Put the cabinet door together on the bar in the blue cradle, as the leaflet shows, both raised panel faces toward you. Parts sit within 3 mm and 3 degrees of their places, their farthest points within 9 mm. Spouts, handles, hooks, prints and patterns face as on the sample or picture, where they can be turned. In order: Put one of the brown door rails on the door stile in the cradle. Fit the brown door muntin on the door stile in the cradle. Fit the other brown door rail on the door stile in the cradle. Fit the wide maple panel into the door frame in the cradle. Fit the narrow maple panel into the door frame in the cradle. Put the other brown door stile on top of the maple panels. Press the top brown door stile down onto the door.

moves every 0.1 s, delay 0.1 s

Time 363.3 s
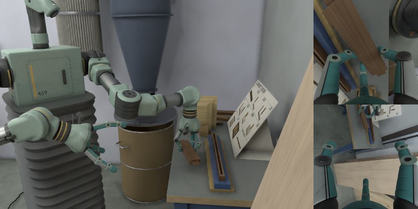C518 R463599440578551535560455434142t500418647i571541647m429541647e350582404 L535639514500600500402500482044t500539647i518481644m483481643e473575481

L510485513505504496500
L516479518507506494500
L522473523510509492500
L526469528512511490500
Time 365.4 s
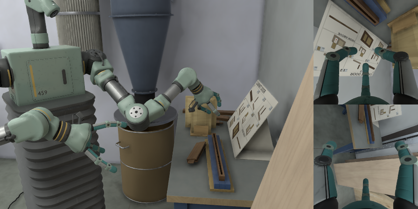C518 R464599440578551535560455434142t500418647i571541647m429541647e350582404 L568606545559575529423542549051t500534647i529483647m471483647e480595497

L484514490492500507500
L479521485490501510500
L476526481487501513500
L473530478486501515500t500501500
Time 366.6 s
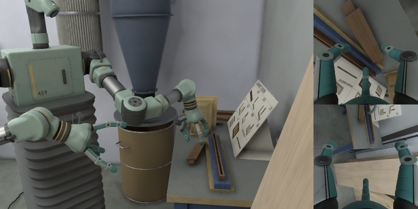C518 R463599440578551535560455434142t500418647i571541647m429541647e350582404 L546635526522597494410522538082t500549647i542476647m458475647e477585489

L499511498
L500505500
hold
hold
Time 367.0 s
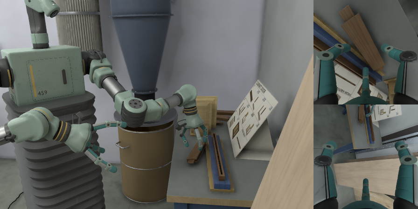C518 R463599440578551535560455434142t500418647i571541647m429541647e350582404 L545640525519598492410521538082t500549647i542476647m458475647e477587489

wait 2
L500502500
L501506500500500501500
L502513500
L503517500
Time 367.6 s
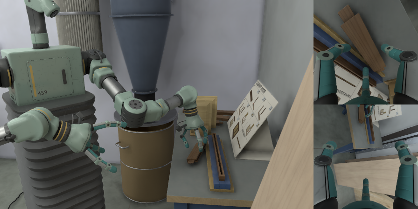C518 R463599440578551535560455434142t500418647i571541647m429541647e350582404 L546642525518598492409520538082t500549647i542476647m458475647e477588490

L503517499499501501500
L502512499
L501505500
hold
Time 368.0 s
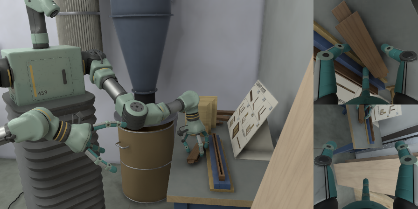C518 R464599440578551535560455434142t500418647i571541647m429541647e350582404 L547648524517598491410519538082t500549647i542476647m458475647e477590492

hold
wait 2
Lt500492500i493504500m507504500
Lt500488500i490506500m510506500
Lt500488500i490506500m510506500
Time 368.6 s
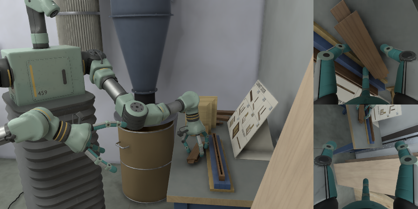C518 R463599440578551535560455434142t500418647i571541647m429541647e350582404 L547648524517598491410519538075t500545647i539477647m460477647e477590492

Lt500499500i498501500m502501500
Lt500488496i485509495m515509495
Lt500475492i470518487m530518487
Lt500467487i462523479m537522479
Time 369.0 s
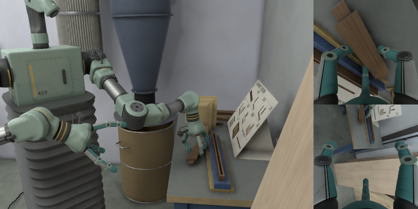C518 R463599440578551535560455434142t500418647i571541647m429541647e350582404 L547648525517598491410519538054t500539646i527481645m474481645e477590492

Lt500467487i471522483m529522483
Lt500464486i476522484m523522484
Lt500467488i487519490m513519490
Lt500471491i494517495m506516495
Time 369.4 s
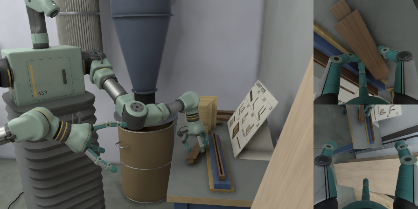C518 R464599440578551535560455434142t500418647i571541647m429541647e350582404 L547648524517598491410519538037t500539646i509481640m491482640e477590492

Lt500476493i500514498m500514498
Lt500479495i504512500m496512500
Lt500482496i506510501m494510501
L499496500t500485497i509508502m492508502
L499491500t500486497i509507502m491507502
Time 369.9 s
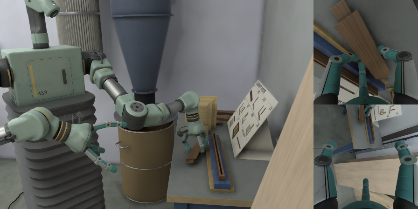C518 R463599440578551535560455434142t500418647i571541647m429541647e350582404 L547648524517598491410519538039t500540647i511482642m489482641e477590492

L499483500t500487497i509506502m491506502
L500473501i508506502m492506502
L499470501i504506500m496507500
L499474501t500484496i499508498m501509498
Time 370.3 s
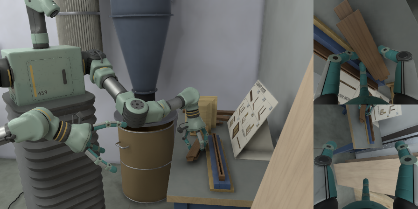C518 R464599440578551535560455434142t500418647i571541647m429541647e350582404 L547641524518598491410520538044t500540647i516482643m484481643e479586490

L499483500i498508498m502509498
Lt500483496i498508498m503509497
Lt500482496i497508498m504509497
L499498501i497507498
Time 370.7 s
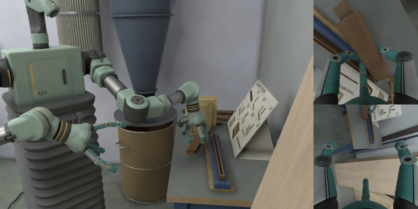C518 R463599440578551535560455434142t500418647i571541647m429541647e350582404 L547637524517598491410519538043t500540647i515482643m484481643e479583489

hold
hold
L501495500501500499500t500485496i499506499m502508498
L504490499503501498500t500486497i500505500m501507499
L508483497505503495500t500487497
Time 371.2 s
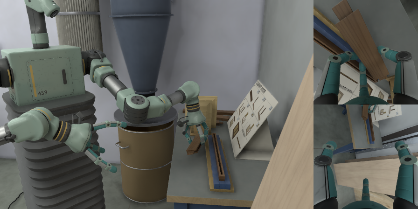C518 R463599441578551535560455434142t500418647i571541647m429541647e350582404 L547636524518598492410520538043t500539647i515481643m484480643e479583489

L512475496508505493500
L517467495510506490500t500488497i501505499
L523460493513507489500t500489498m500506499
L526457493514508487500t500490498
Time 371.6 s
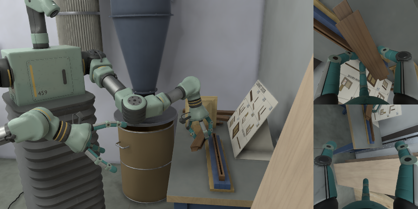C518 R464599440578551535560455434142t500418647i571541647m429541647e350582404 L553627523527596500414524546043t500539647i515480643m484480643e478583488

L529455494515510486500t500489498m501506499
L529456497515510486500i500505499m502507498
L530458499515510486500i499505499m503507498
L529462503515510486500
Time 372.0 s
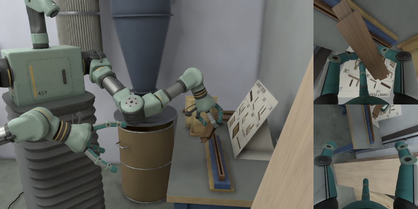C518 R463599440578551535560455434142t500418647i571541647m429541647e350582404 L565610521546588514426528562043t500540647i515481642m485480643e477583488

L528465507514510485500
L525469511514510485500
L523473515514510485500e506524522
L519478517514510485500
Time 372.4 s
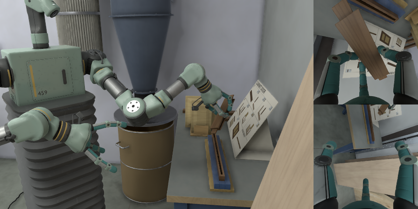C518 R463599440578551535560455434142t500418647i571541647m429541647e350582404 L575599523563575521440529575043t500540647i515481642m485480643e480589493

L516481519513509484500
L510484518513509483500
L506486517513509483500
L500489515513509483500t500490498i500504500m502506498
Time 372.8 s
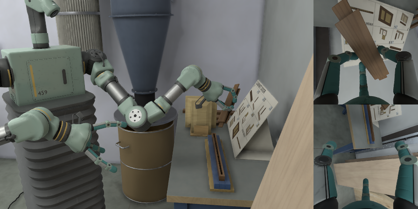C518 R464599441578551535560455434142t500418647i571541647m429541647e350582404 L581592530579556524455527585043t500540647i515481642m485480643e479601503

L496491513513509484500
L491495512513509484500
L488500512513510484500
L485507514513511485500
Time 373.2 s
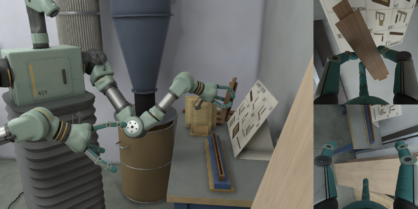C518 R463599440578551535560455434142t500418647i571541647m429541647e350582404 L580590534591535521471521593043t500540647i515481643m485480642e473615516

L482512517513512485500
L480518521512513486500
L478524523511513487500
L479528522510512489500
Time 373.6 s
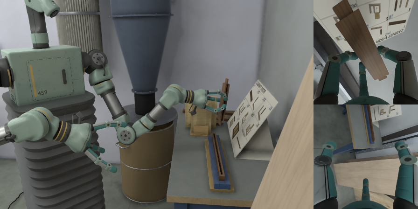C518 R463599441578551535560455434142t500418647i571541647m429541647e350582404 L574596540598516510489510599043t500540647i515481643m485480642e461631540

L481530520508511491500
L486528515506508493500
L490524511504506495500
L494517506
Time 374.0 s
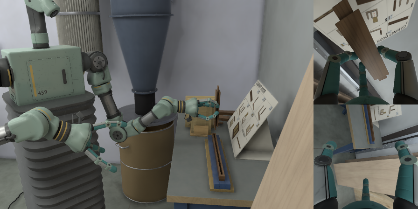C518 R463599441578551535560455434142t500418647i571541647m429541647e350582404 L569606546600506500500503600043t500540647i515481643m485480642e449636560

L497511503
L499505501
hold
hold
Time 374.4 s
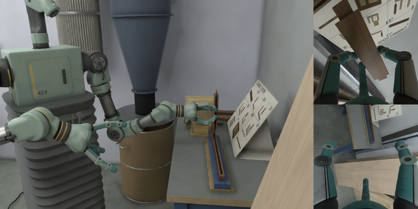C518 R464599440578551535560455434142t500418647i571541647m429541647e350582404 L568610547600505499501502600043t500540647i515481643m485480642e447636562

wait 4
L498498500
hold
hold
hold
L499499500
L499501500
L498503500499499500500
